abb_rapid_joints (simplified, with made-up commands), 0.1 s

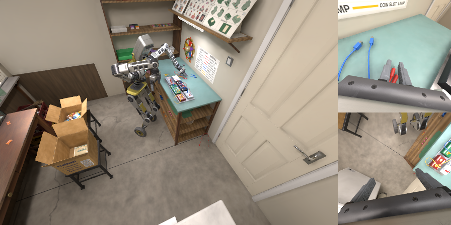R joints -16 135 38 99 -45 96 -147, 370 -283 1193, 0 0 -100, 0 100 0, 110. L joints -27 105 -29 92 -106 -22 24, 431 540 849, 81 -9 -58, -12 -99 -1, 19. Torso joints 395. Base. Camera 834 -1120 1882, -25 63 -73, 92 39 2
T_ROB_R: MoveAbsJ [-15.5,134.7,38.5,98.7,-45.1,96.4,-147.1], v10, fine, tool0;
T_ROB_R: g_MoveTo 110.0;
T_ROB_L: MoveAbsJ [-26.6,104.8,-28.9,91.6,-105.8,-22.2,24.2], v10, fine, tool0;
T_ROB_L: g_MoveTo 19.5;
Set_torso [395.5];
Set_base [0.0,0.0,0.0];

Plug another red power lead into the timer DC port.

T_ROB_R: MoveAbsJ [-15.5,134.7,38.5,98.6,-45.0,96.4,-147.2], v10, fine, tool0;
T_ROB_L: MoveAbsJ [-41.0,109.5,-18.0,84.8,-125.4,-26.7,44.7], v600, fine, tool0;
